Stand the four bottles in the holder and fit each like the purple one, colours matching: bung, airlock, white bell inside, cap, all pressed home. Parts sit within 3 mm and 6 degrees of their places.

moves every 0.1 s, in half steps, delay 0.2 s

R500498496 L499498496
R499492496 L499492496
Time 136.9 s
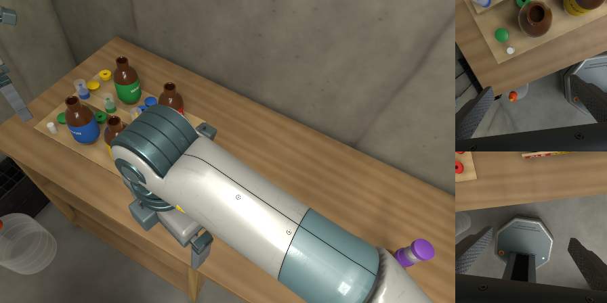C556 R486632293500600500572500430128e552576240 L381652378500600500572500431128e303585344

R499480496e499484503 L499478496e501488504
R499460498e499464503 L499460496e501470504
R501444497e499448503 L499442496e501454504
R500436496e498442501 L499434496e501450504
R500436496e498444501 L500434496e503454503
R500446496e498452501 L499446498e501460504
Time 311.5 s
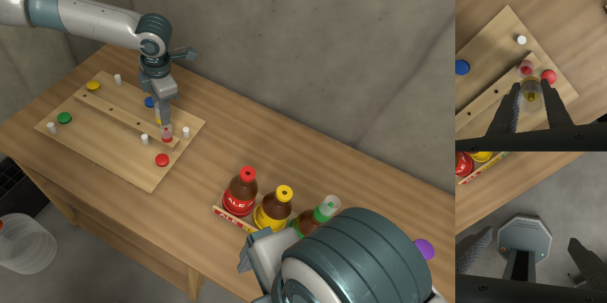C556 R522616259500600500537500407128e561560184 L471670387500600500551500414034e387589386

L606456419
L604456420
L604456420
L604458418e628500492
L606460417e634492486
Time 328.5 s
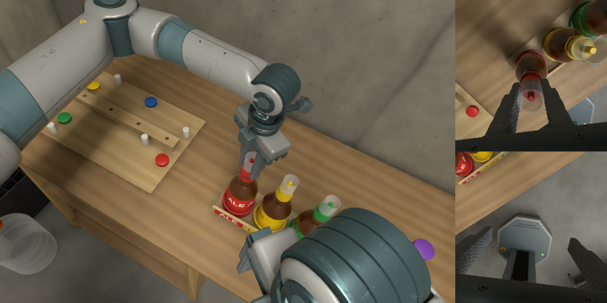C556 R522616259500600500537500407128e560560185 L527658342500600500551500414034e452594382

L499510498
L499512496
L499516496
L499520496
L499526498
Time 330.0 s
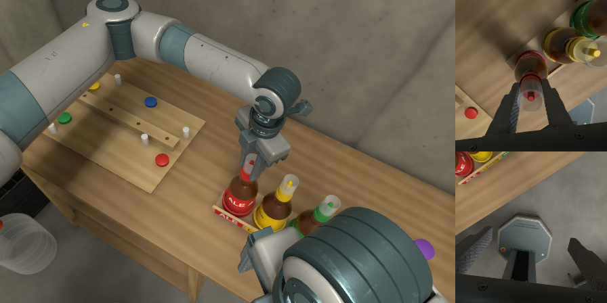C556 R523616259500600500537500407128e560561185 L527660342499600499551500414034e452596382

L497498497
L499494498
hold
hold
L499494496
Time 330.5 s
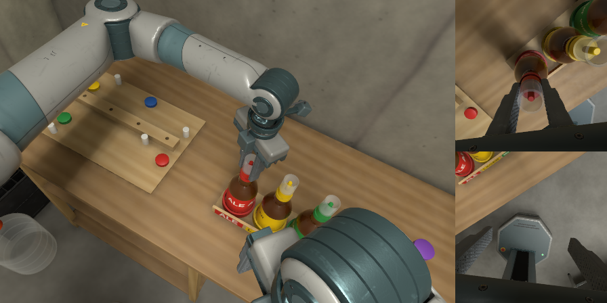C556 R522616259500600500537500407128e560560185 L527660342500600500551500414034e452596382

hold
hold
L499496496
L499498496502500499518
hold
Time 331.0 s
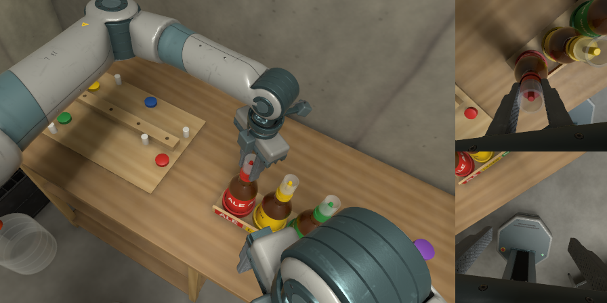C556 R522616259500600500537500407128e560560185 L527660342500600500551500414034e452596382

hold
L497500499
hold
hold
hold
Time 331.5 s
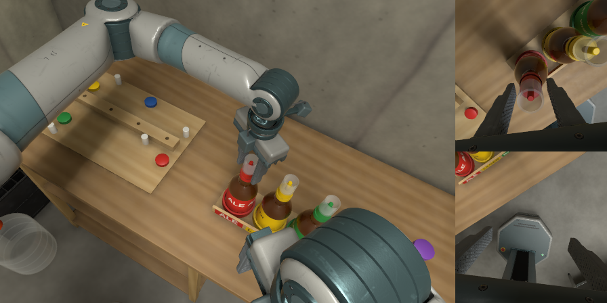C556 R522616259500600500537500407128e560560185 L527660342500600500551500414052e452596382

L499474496
L499446496
L497408499
L496384500
L490370508e502440499
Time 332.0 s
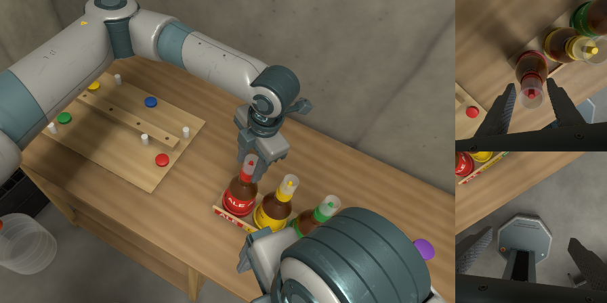C556 R522616259500600500537500407128e560560185 L527657342500600500551500414052e452594382

L483372517e493442503
L467398542e471452509
L451434563
L438486584
L433524589
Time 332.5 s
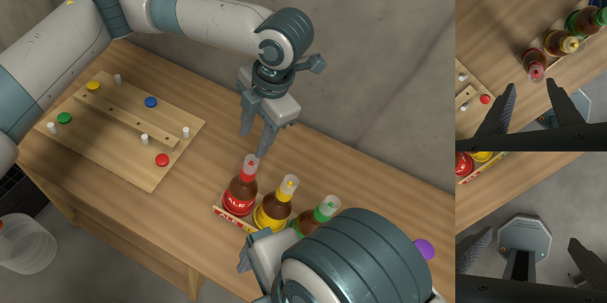C556 R522616259500600500537500407128e560560185 L525632346501600500551500414052e450583383

L433558589
L436574584500500500485
L439582581
L440586578
L442588578
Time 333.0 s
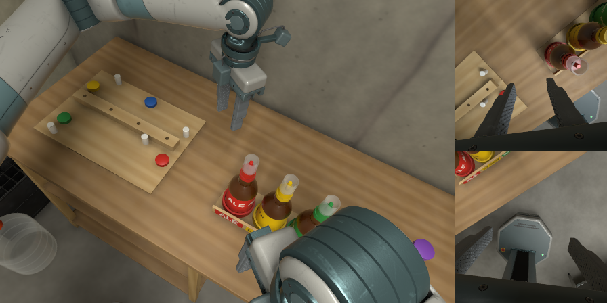C556 R522616259500600500537500407128e560560185 L511637364500600500551500414049e431586388

L442588578
L443588575
L443588575e444512500
L445592574
L446594572
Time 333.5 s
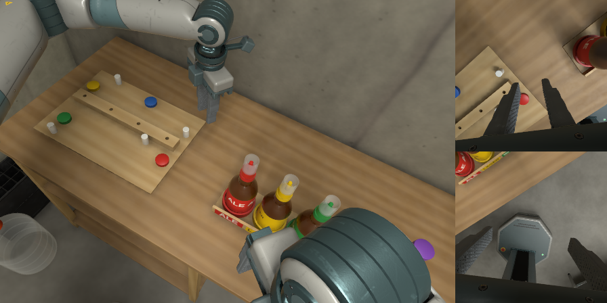C556 R522616259500600500537500407128e560561184 L499657382500600500551500414037e413592389

R499500496 L450600566
L455602557
L465598543
L476588528
L488570513
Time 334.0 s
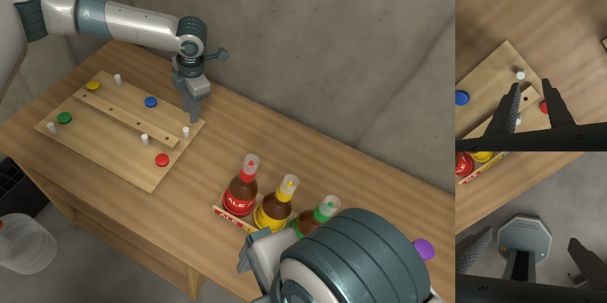C556 R522616259500600500537500407128e560561184 L488678397500600500551500414037e404595388

L495550504
L497528499
L499510498
hold
hold
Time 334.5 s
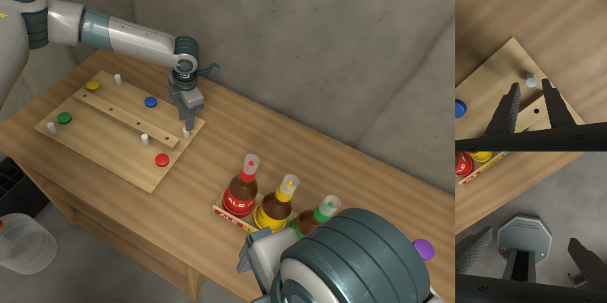C556 R522616259500600500537500407128e560561184 L485693401500600500551500414037e404599388

hold
hold
hold
L501496497
hold
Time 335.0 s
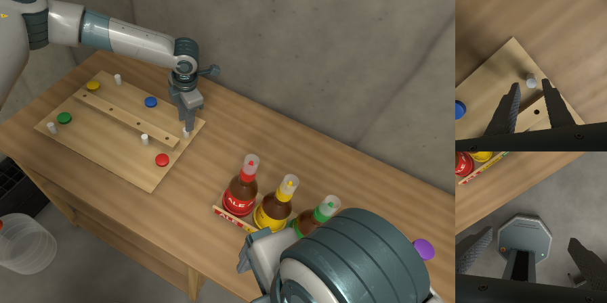C556 R522616259500600500537500407128e560561184 L485693401500600500551500414037e404599388

hold
hold
L497510497
L496524495
L496536495
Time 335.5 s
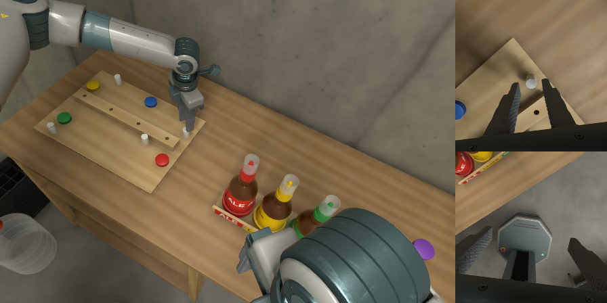C556 R522616259500600500537500407128e560561184 L485693401500600500551500414037e404599388

L497536497
L499526498
L499514498
hold
hold
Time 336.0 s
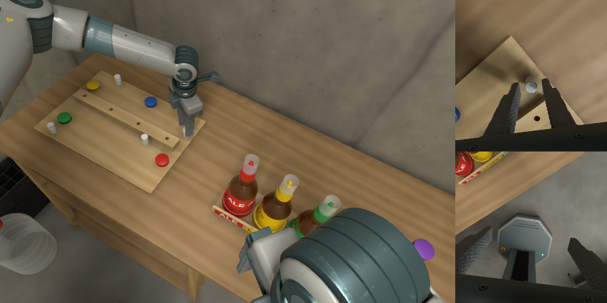C556 R522616259500600500537500407128e560561184 L485700401500600500551500414037e405602388

L499496498500500500463
hold
hold
hold
L499494496
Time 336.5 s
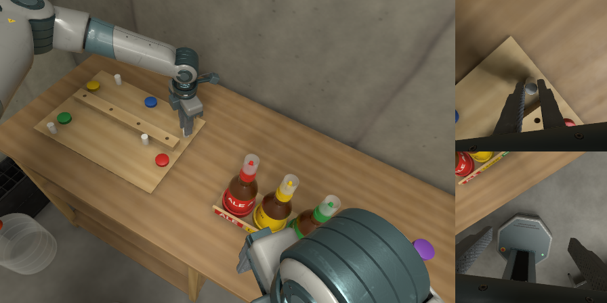C556 R522616259500600500537500407128e560561184 L485701401500600500551500414020e406602388

L499482496
L499466496
L499448498
L499438498
L497442497
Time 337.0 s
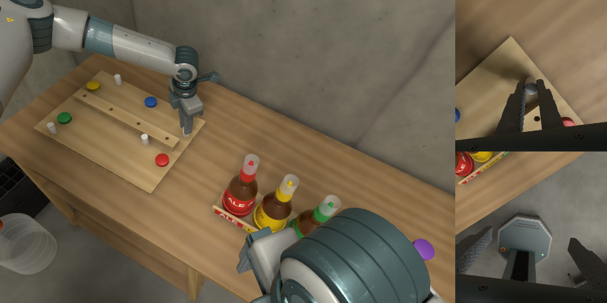C556 R522616259500600500537500407128e560561184 L485698401500600500551500414020e405601388

L497452497
L499470496
hold
hold
hold
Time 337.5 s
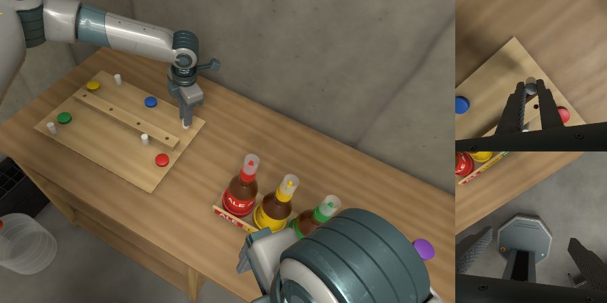C556 R522616259500600500537500407128e560561184 L484688401500600500551500414020e402598388

L512480487e516490503
L526462473e527492503
L550444451e546492504
L569436433
L582434422
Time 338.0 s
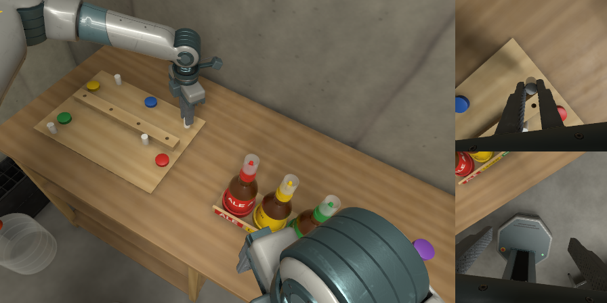C556 R522616259500600500537500407128e560561184 L486685399501600500551500414020e404597388

L587434420
L588436417
L588434417
L588436415
L590434417e608484485
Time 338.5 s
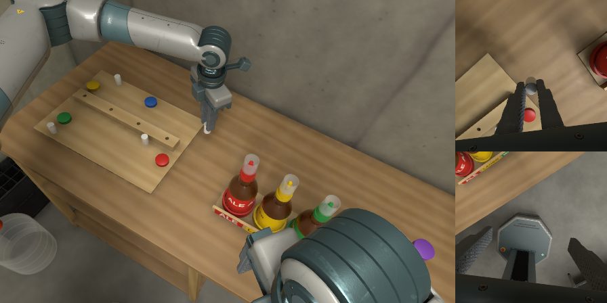C556 R522616259500600500537500407128e560561184 L503672385500600500551500414020e418596389

L588436417
L588436417
L588436417
L590436415
L588438417
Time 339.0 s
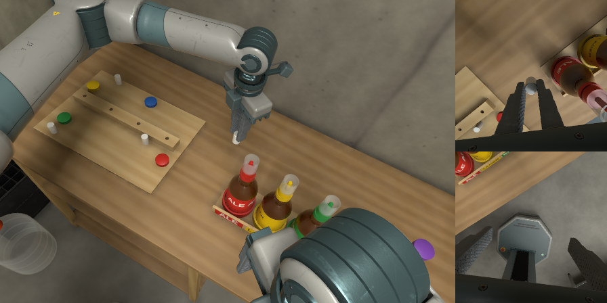C556 R522616259500600500537500407128e560561184 L523659367500600500551500414020e439593386

L588438415
L590442415e612472447
L592446414e610468439
L593452413
L595456411
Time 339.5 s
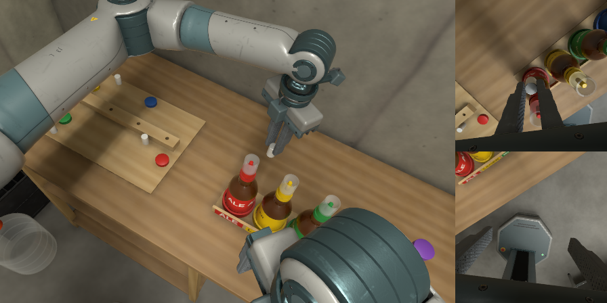C556 R522616259500600500537500407128e560560185 L542646350500600500551500414020e462589377

L596462410
L598468407
L598478407
L598484407
L598488407e592484388
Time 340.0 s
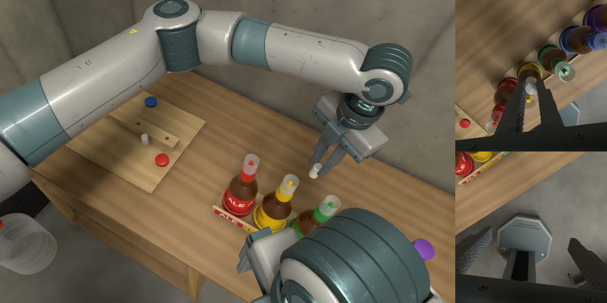C556 R522616259500600500537500407128e560560185 L563637332500600500551500414020e485583362

L596492410e591482378
L587496420
L573502432
L552508450
L535512468
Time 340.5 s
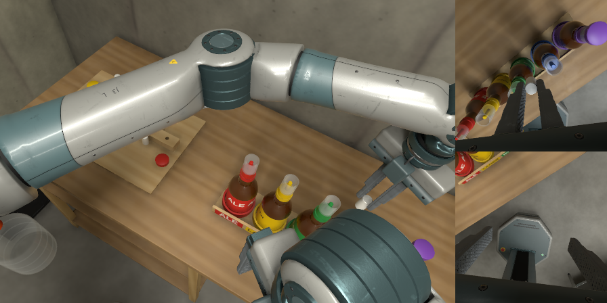C556 R522616259500600500537500407128e560560185 L585635312499600500551500414020e504580338

L515512484
hold
L497500499
hold
hold
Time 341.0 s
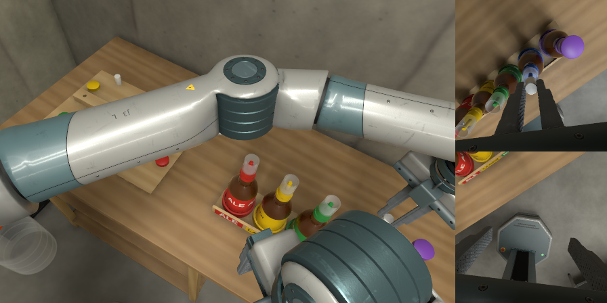C556 R522616259500600500537500407128e560560185 L593637305500600500551500414020e510580327

L497498499
hold
L497500499
L496502500
L496506501
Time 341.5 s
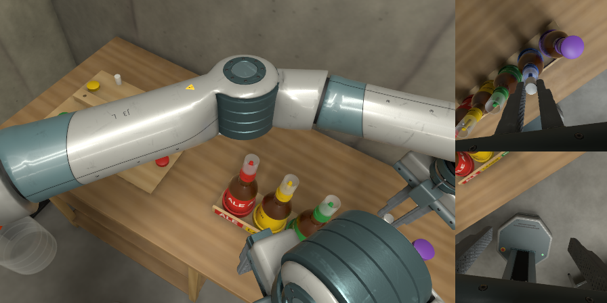C556 R522616259500600500537500407128e560560185 L593637305500600500551500414020e510580327

L496510501
L497512499
L497512499
L497512499
L496512500
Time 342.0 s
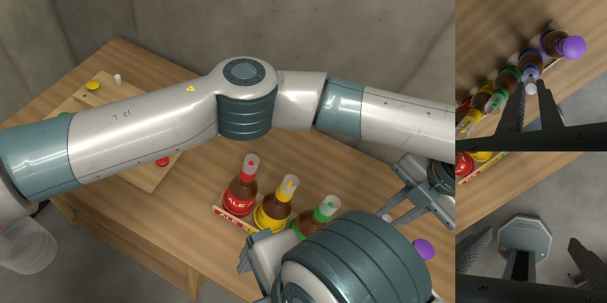C556 R522616259500600500537500407128e560560185 L593639305500600500551500414020e510581328

L496512500
L496512500
L497512499
L497512499
L497512499
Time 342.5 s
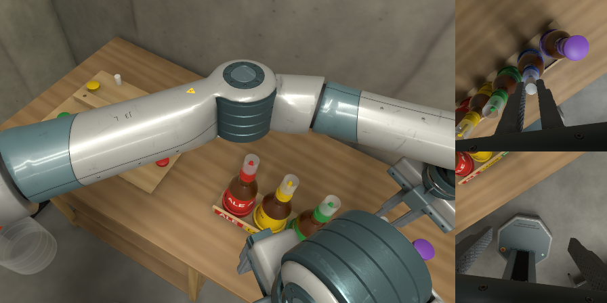C556 R522616259500600500537500407128e560560185 L593642305500600500551500414020e510583328

L496512500
L496512500
L496512500
L497512499
L497510499
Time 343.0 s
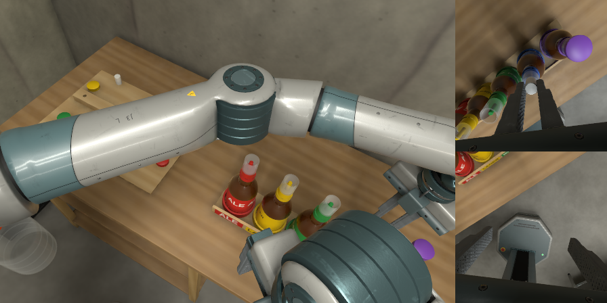C556 R522616259500600500537500407128e560560185 L593645305500600500551500414020e510585328

hold
hold
hold
hold
hold
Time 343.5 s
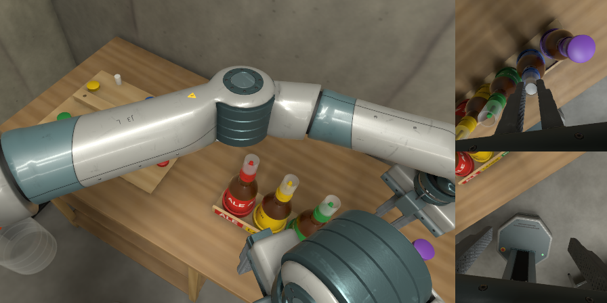C556 R522616259500600500537500407128e560560185 L593647305500600500551500414020e510586328

L496500500
L494500500
hold
hold
hold
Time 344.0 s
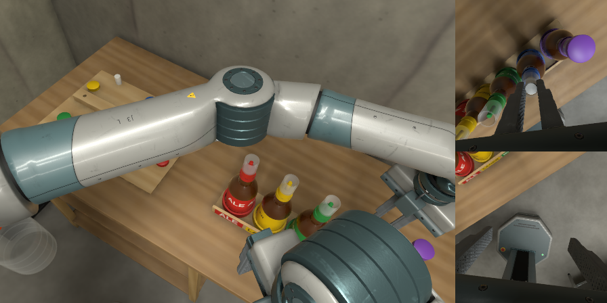C556 R522616259500600500537500407128e560560185 L593647305500600500551500414020e510586329

L497500499501500502518
hold
L497500499
hold
hold
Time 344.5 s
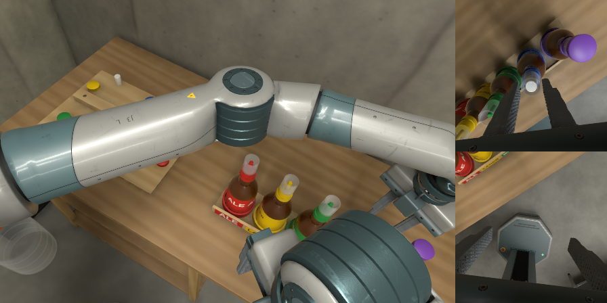C556 R522616259500600500537500407128e560560185 L592647306499600500551500414038e510587328

hold
hold
L489476506
L475456514499498498500
L444446534499494498500e463474567
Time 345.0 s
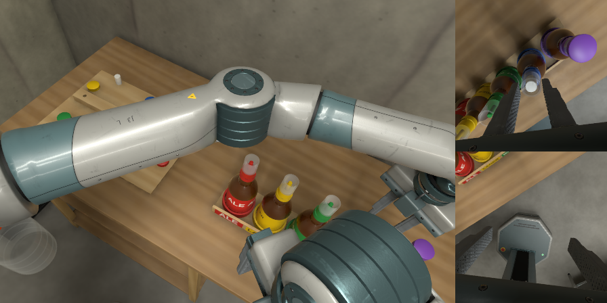C556 R522616259500600500537500407128e560560185 L592647306499600500551500414038e510586328

L412454550500492500500e444480596
L391468567500488500500e427490613
L379482571500488500500e417502615
L378492574499488503500e411508609
L378494572499488503500
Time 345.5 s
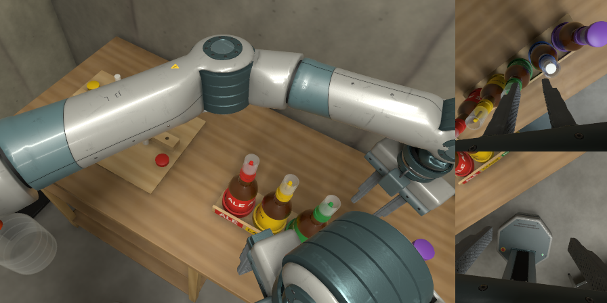C556 R522616259500600500537500407128e560560185 L581639313501600501555500416038e501582344

L378498572499486503500
L377498570499486503500
L378498572499486503500
L378498572499488503500
L379502571501488502500e388504566
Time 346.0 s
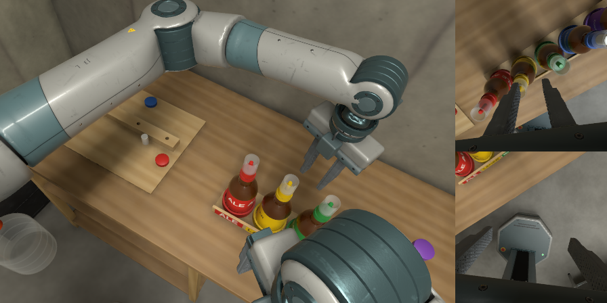C556 R522616259500600500537500407128e560560185 L555638329501600500563500422038e479584367

L379504571501488502500
L381512571499486503500
L381518571499486503500
L382530568499488503500
L384538567501488502500
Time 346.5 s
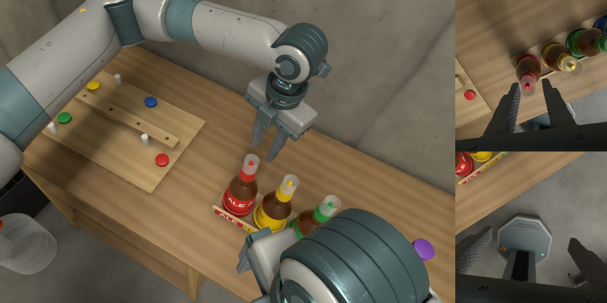C556 R522616259500600500537500407128e560561185 L530639345501600500570500428038e454586381

L389546563500488500500e375514526
L393554562500488500500
L397562560500490500500
L399570560501490502500
L400574559501490502500
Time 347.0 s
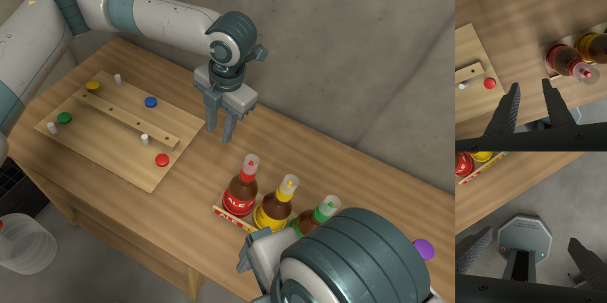C556 R522616259500600500537500407128e560561184 L505648360501600500576500435038e425589389

L402576556501490502500
L402578556500490500500
L402576556500490500500
L402576558500488500500
L404578558500488500500
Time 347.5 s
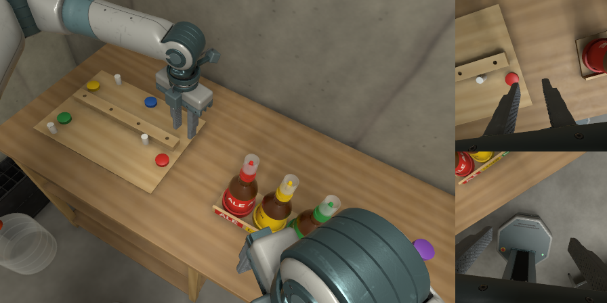C556 R522616259500600500537500407128e560561184 L484664373500600500581500441038e400593388

L404578558502490499500
L405578555502490499500
L416570549502492499500
L429562540500492500500
L450550527
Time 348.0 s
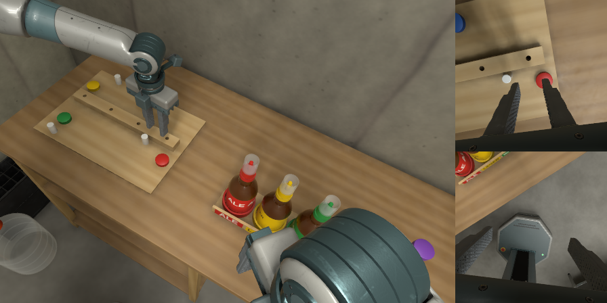C556 R522616259500600500537500407128e560561184 L464682386500600500585500448038e381591384

L468540516
L484524508
hold
hold
hold
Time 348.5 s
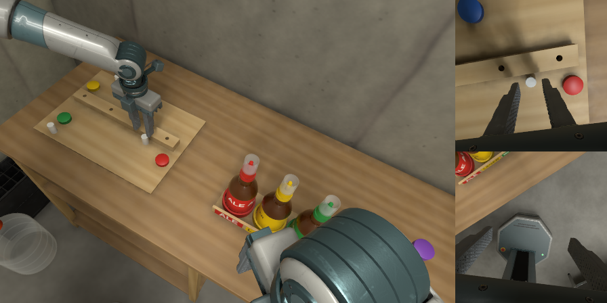C556 R522616259500600500537500407128e560561184 L453693392500600500587500451038e376590382

hold
L499496496500498500500
L500504496500498500492
L500518496
L499532496
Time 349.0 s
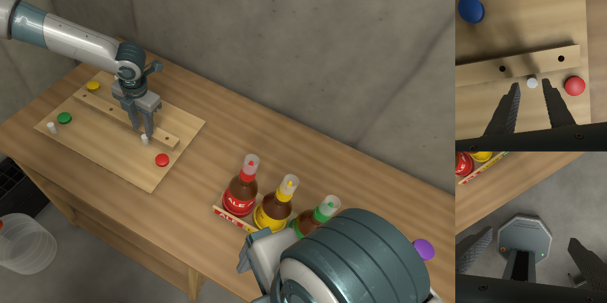C556 R522616259500600500537500407128e560561184 L453693392500600500587500451038e376590382

L499536496
L499530498
L499520498
hold
hold
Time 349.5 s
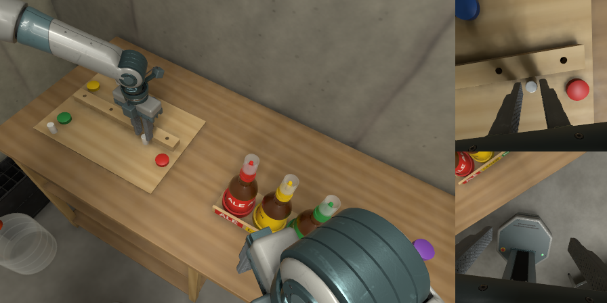C556 R522616259500600500537500407128e560561184 L453699392500600499587500451030e378592383

hold
L499498496502500499471
hold
hold
hold
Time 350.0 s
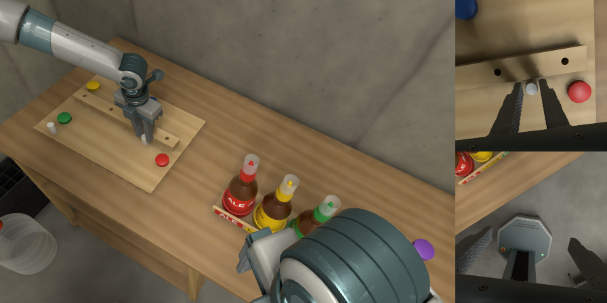C556 R522616259500600500537500407128e560561184 L453701392500600500587500451020e378592383

L497494499
L497482499
L499466498
L499448498
L501438497
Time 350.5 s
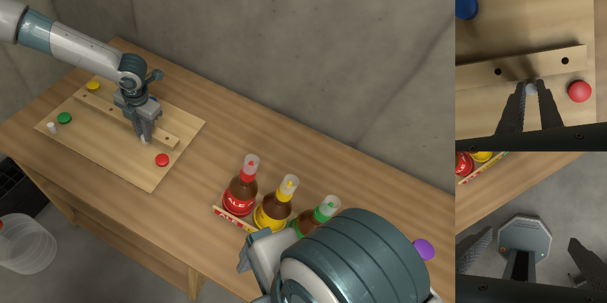C556 R522616259500600500537500407128e560561184 L453700392500600500587500451020e378592383

L499440496
L499452496
L499470498
L499486498
hold
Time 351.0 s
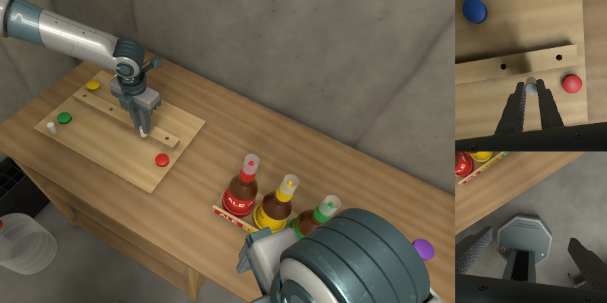C556 R522616259500600500537500407128e560561184 L453689392500600500587500451020e374589382

hold
hold
hold
hold
L500496496
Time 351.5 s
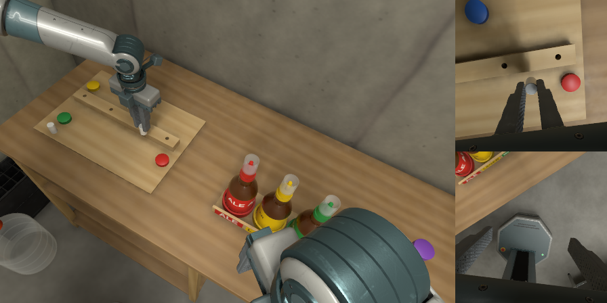C556 R522616259500600500537500407128e560561184 L453688392500600500587500451020e374589382

hold
hold
hold
hold
L511480489
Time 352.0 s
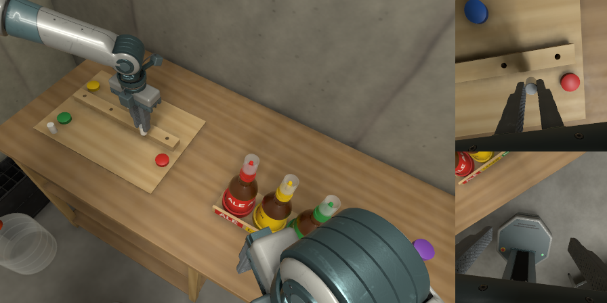C556 R522616259500600500537500407128e560561184 L453687392500600500587500451020e374589382

L528460479
L554440462
L573430451
L587426441
L593426439
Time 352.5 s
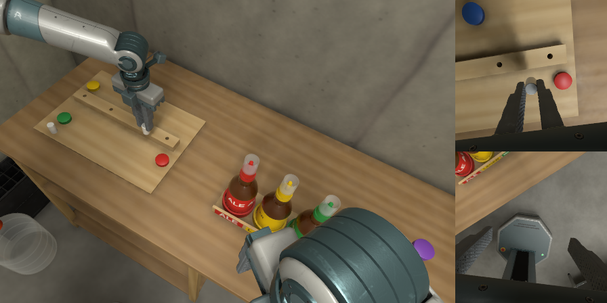C556 R522616259500600500537500407128e560561184 L457682389500600500587500451020e376589382

L594426439
L594426439
L594428437e610506518
L594428437
L594426437
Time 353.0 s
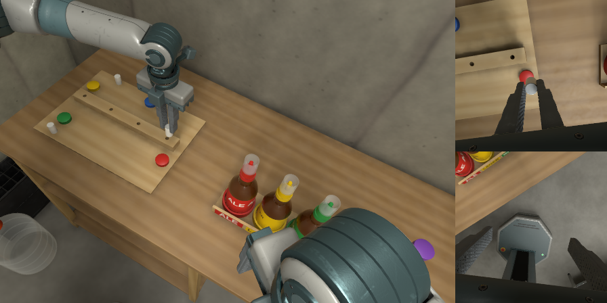C556 R522616259500600500537500407128e560561184 L477667377500600500587500451020e392593387

L594426437
L594428437
L596430436
L597434435
L599438433500500500500
